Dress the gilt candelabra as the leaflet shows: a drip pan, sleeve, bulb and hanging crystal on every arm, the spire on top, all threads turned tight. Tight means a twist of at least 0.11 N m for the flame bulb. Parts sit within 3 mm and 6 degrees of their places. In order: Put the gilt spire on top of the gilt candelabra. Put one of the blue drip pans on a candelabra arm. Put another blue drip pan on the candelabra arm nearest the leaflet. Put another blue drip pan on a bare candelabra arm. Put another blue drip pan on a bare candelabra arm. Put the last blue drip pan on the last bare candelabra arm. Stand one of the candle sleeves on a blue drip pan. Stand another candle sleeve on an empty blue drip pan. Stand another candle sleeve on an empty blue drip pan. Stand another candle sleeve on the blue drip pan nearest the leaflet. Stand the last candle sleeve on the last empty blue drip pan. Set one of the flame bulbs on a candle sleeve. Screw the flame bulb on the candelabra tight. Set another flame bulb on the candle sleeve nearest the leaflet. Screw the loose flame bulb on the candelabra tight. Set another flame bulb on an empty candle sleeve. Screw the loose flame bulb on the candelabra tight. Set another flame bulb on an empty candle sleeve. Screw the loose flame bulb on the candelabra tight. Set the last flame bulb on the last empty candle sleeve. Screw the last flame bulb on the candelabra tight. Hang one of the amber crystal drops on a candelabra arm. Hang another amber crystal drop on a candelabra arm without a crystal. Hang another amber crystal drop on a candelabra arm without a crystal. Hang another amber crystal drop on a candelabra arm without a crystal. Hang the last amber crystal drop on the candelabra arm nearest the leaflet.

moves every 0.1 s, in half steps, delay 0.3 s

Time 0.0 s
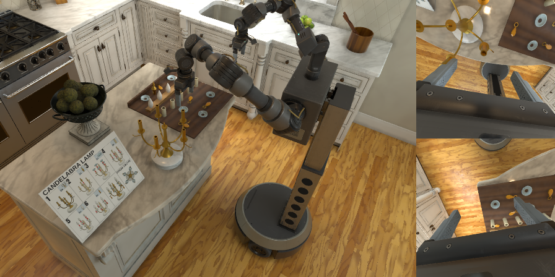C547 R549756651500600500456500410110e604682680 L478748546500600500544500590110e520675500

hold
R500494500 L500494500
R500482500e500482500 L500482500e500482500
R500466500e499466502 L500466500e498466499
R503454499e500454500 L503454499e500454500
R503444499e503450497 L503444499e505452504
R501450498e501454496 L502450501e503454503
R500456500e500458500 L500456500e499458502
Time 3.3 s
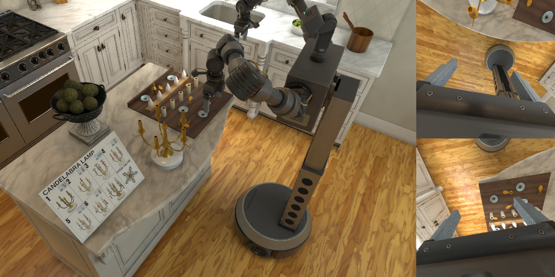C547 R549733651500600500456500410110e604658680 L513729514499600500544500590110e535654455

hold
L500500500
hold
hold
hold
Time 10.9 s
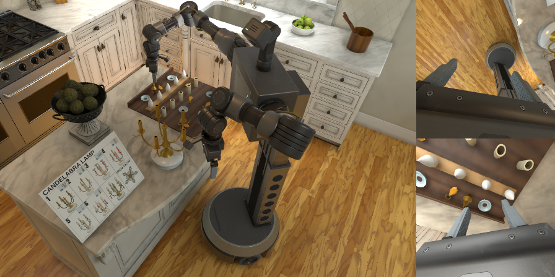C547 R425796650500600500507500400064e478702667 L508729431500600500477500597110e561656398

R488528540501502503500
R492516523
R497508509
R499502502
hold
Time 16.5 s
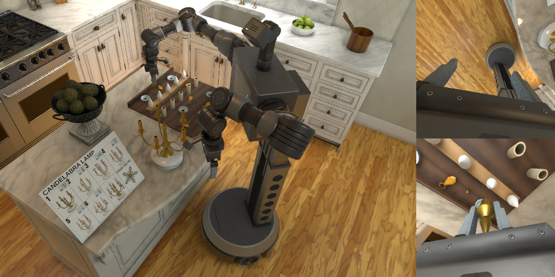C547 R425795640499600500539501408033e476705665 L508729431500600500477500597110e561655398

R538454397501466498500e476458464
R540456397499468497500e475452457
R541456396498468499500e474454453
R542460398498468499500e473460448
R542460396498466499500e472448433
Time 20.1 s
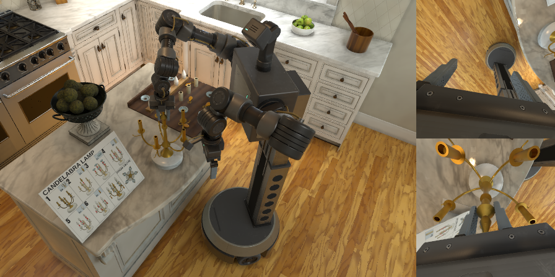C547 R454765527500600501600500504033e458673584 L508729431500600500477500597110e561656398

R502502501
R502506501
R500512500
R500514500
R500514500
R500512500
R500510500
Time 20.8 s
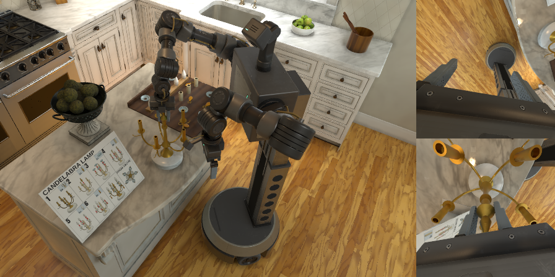C547 R454767527500600501600500504033e458675584 L508729431500600500477500597110e561656398

R502506501
hold
R500500500
hold
hold
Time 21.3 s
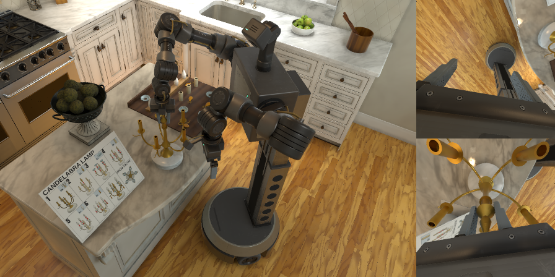C547 R454770527500600501600500504033e457677584 L508729431500600500477500597110e561656398

R499500502500500500517
hold
hold
R502500501
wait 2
R500500500
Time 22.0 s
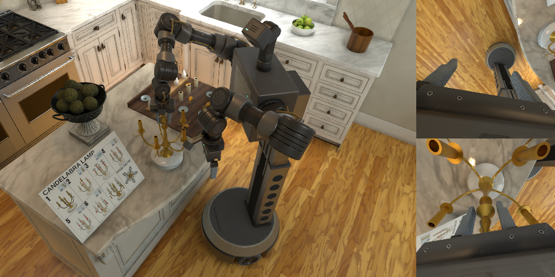C547 R454770527500600501600500504050e457677584 L508729431500600500477500597110e561656398

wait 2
R500492500
R500482500
R500466500
R499452502e516464508
R501436504500498500500e521454512
R503430510500496500497e521454518
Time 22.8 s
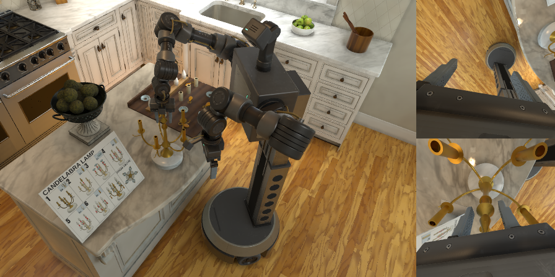C547 R454766527500600501600500505050e458675584 L508729431500600500477500597110e561656398

R509432524500494500500e520456533
R518448538501492498495e516464544
R534478548501492498500e509478552
R549510553500492500500
R561534551500490500500
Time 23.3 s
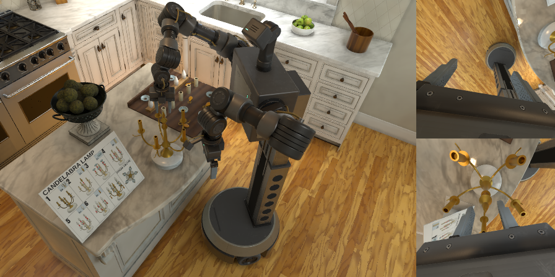C547 R456750531500600500600500509044e463663591 L508729431500600500477500597110e561656398

R561542543501490498496
R556544532501492498500
R548540525500494500500
R535528516500494500500
R522516510
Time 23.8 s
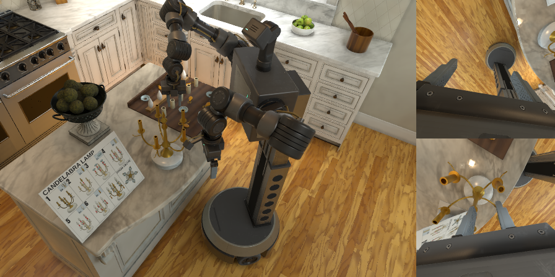C547 R470757543500600500599500517040e461666600 L508729431500600500477500597110e561656398

R511506506
hold
hold
hold
R500506500
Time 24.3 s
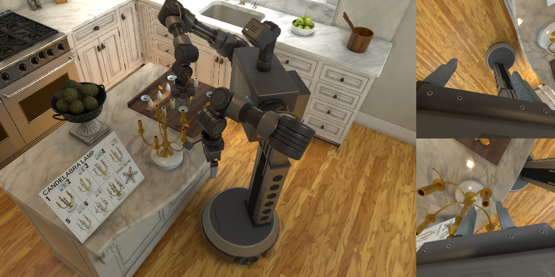C547 R475761546500600500598500519040e460668601 L508729431500600500477500597110e561656398

R500514500
R500526500
R499538502e489522490
R499552502e484532486
R500558500e478544484
R500554500e480544485
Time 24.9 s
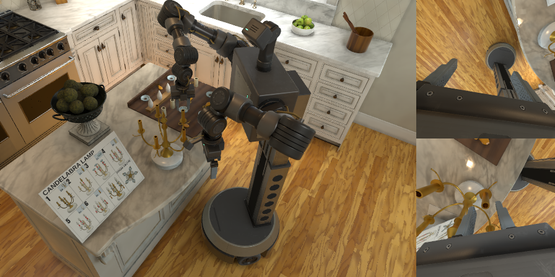C547 R475765546500600500598500519040e458671599 L508729431500600500477500597110e561656398

R500544500e485536488
R500530500e492522493
R500518500e495512496
R500508500
hold
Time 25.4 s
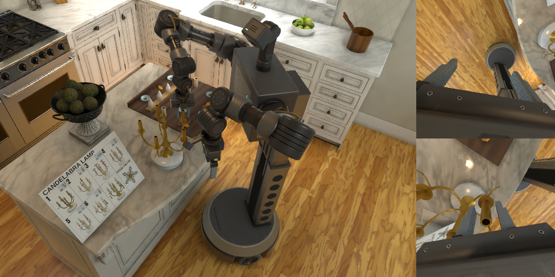C547 R475779546500600500598500519040e454681595 L508729431500600500477500597110e561656398

hold
R500500500500500500469
hold
hold
hold
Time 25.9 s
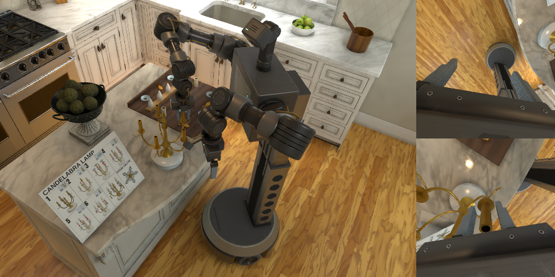C547 R475780546500600500598500519040e454682595 L508729431500600500477500597110e561656398

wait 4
R500500500
R503500497500502500500
R506500494500506500500
R510500491500508500500
R513500486500510500500
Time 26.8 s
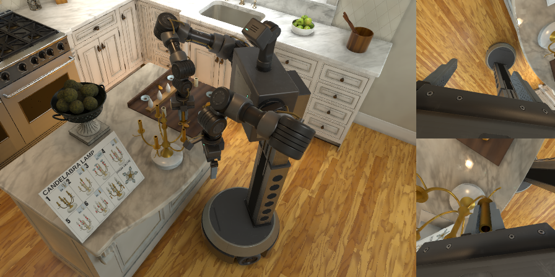C547 R475780546500600500598500519018e454682595 L508729431500600500477500597110e561656398

R520500479500512500500
R521500476500514500500
R518498472500514500500
R516500474500514500500
R514500473500514500500
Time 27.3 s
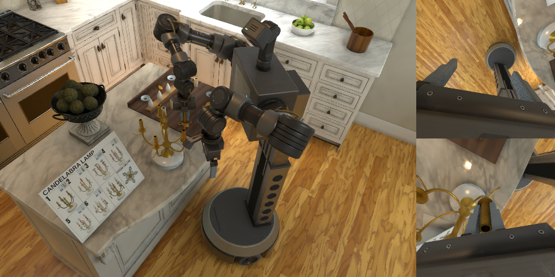C547 R479780543500600501600500508018e454682591 L508729432500600500477500597110e561656398

R511500474499516502500
R509500475500514500500
R506500477500510500500
R505500480500508500500
R501500484499506502500
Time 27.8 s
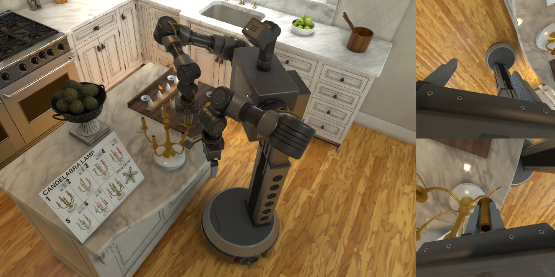C547 R482780539500600501600500496018e455682585 L508729432500600500477500597110e561656398

R498500487500504500500
hold
hold
hold
R496500492499500502532
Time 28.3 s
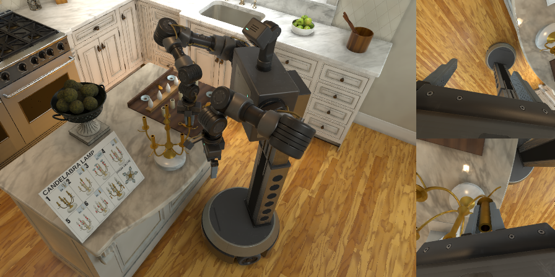C547 R484780537501600500600499491018e455682582 L508729432500600500477500597110e561656398

hold
hold
hold
hold
hold
hold
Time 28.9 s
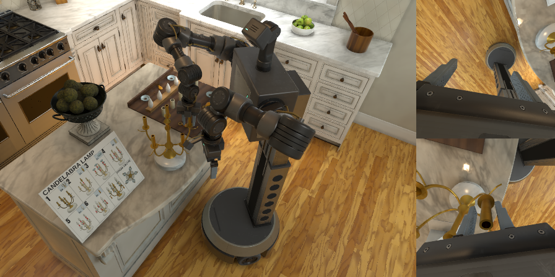C547 R483780535500600500600500491050e455682582 L508729431500600500477500597110e561656398

hold
hold
hold
hold
R499494502
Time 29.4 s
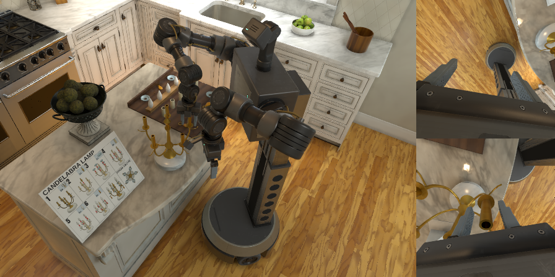C547 R483780536500600500600500491050e455682582 L508729431500600500477500597110e561656398

R499484502
R502470501
R502454501
R500438500e521446520
R499428502e525438526
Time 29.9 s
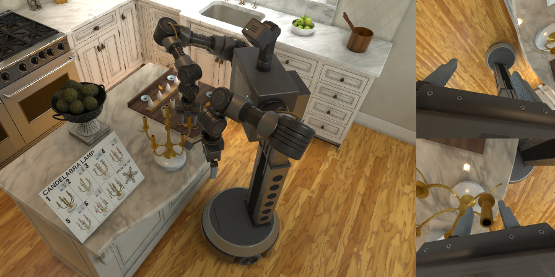C547 R483778536500600500600500491050e456679583 L508729431500600500477500597110e561656398

R495422509501498498500e527440539
R485424518501494498504
R470442538500492500500
R458464555500492500504
R448490569500492500500
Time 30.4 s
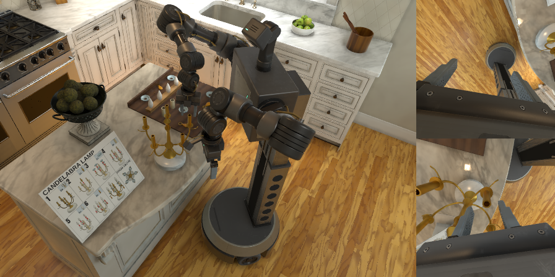C547 R482758538500600500600500493052e462665592 L508729431500600500477500597110e561656398

R443510578500492500500
R444528582500492500500
R447538585502492501505e495534581
R451546585502490501500e498538578
R455552586500490500500e500546578
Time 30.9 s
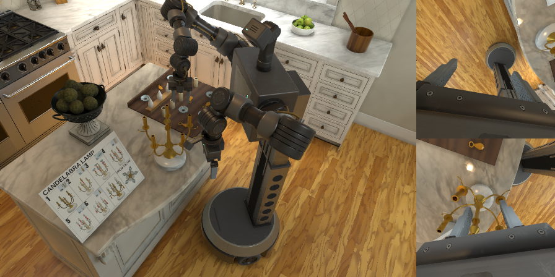C547 R469757556500600499600500501056e462667614 L508729431500600500477500597110e561656398

R459560587500490500500e502554579
R466566586501490503505e504554573
R475570584501490503500e507560570
R484572583500490500500e514558570
R493576582500492500500
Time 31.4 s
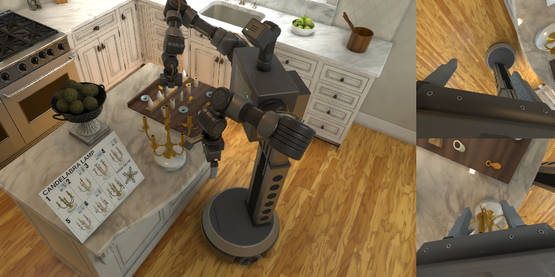C547 R458769576501600500600499509066e462680635 L508729431500600500477500597110e561656398

R500578578499492502505
R510580575501490503500
R519582574502490501500
R526584571500490500500
R531582568500490500505e541572559
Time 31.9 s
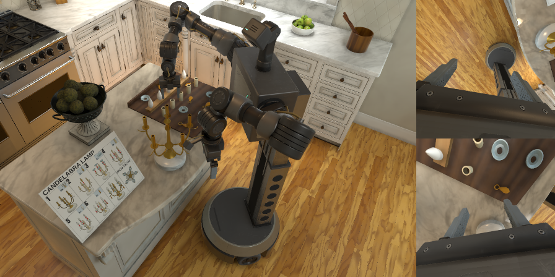C547 R455790598500600499598500518071e467696653 L508729431500600500477500597110e561656398

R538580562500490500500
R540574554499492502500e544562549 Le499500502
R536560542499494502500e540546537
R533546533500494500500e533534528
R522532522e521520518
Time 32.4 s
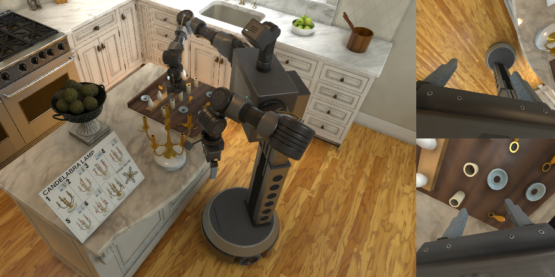C547 R464813617500600500596500527076e478714667 L508729431500600500477500597110e561656399

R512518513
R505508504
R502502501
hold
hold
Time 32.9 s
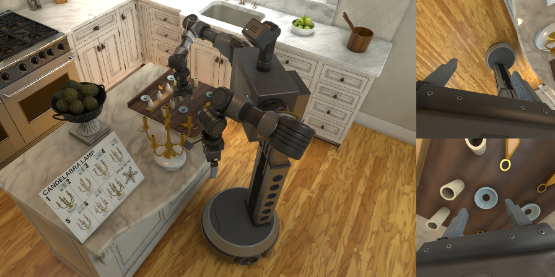C547 R469821622500600500595500530076e483719672 L508729431500600500477500597110e561656398

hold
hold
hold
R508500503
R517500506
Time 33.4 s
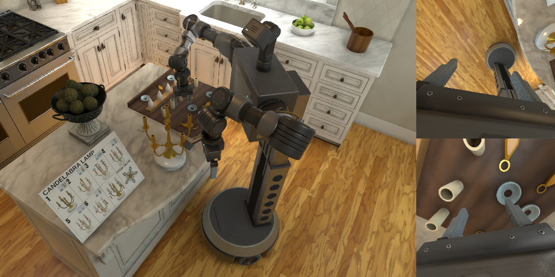C547 R469821622500600500595500530076e483719672 L508729431500600500477500597110e561656398

R530500511
R542500513
R546500514
R543500515
R536500512e530512517
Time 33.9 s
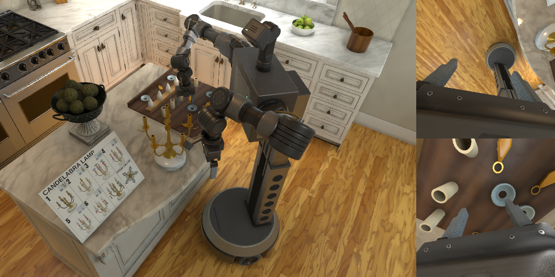C547 R476821624500600500595500530076e486720675 L508729431500600500477500597110e561656398

R525500509
R511500504
hold
hold
R500506500
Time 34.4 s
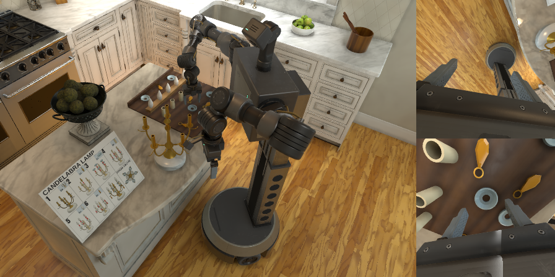C547 R483821627500600500595500530076e493721679 L508729431500600500477500597110e561656398

R502514501
R502528501
R500540500500500500493
R500544500
R500540500500498500491
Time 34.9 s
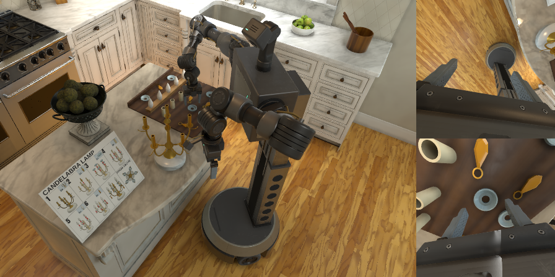C547 R483824627500600500595500530076e492723678 L508729431500600500477500597110e561656398

R500528500
R500518500
hold
hold
hold
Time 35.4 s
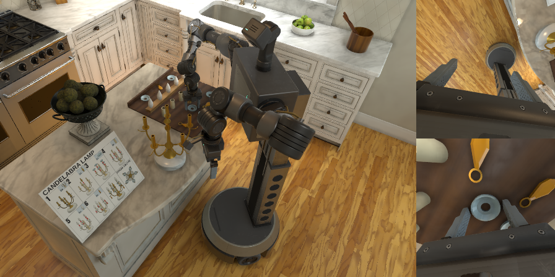C547 R483834627501600500595499531067e490727676 L508729431500600500477500597110e561656398

R500500500500500500480
hold
hold
hold
hold
hold
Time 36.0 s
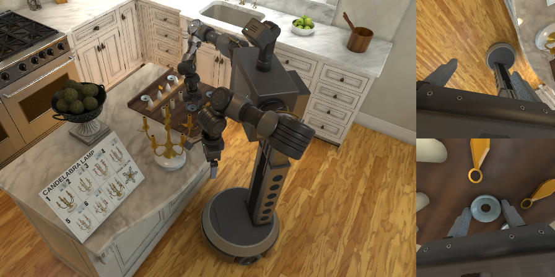C547 R483834627501600500595499531057e490727676 L508729431500600500477500597110e561656398

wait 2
R500496500
R500490500
R500478500
R497468497
R487456489
R474448478e477474488
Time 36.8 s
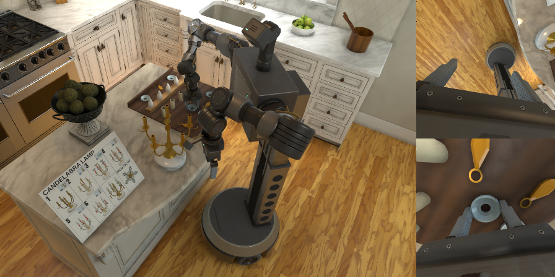C547 R483831627500600500595500531056e490726677 L508729431500600500477500597110e561656398

R456442463e457470472
R443440451e444468461
R438442442
R434440435
R434438428
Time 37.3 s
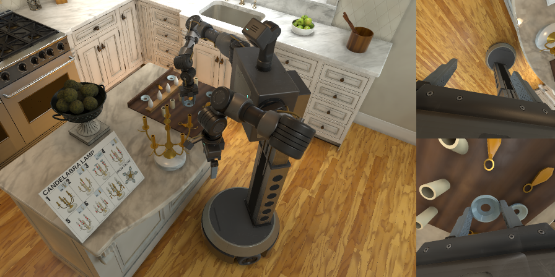C547 R474818620500600500595500531056e483719672 L508729431500600500477500597110e561655398

R436438427
R442438425e444452430
R445436421e447436420
R449438421e456436421
R452436418e463432417
